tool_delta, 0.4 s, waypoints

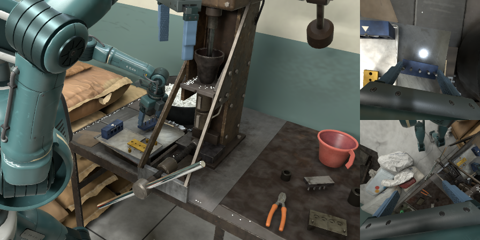R 2 204 663, 0 100 0, -41 0 91, 110. L -86 704 1238, -19 97 17, 67 1 74, 86. Base. Camera 800, 3 49 87, 100 -6 0

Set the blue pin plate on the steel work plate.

R500500500 L497505510504500483488 B500500500
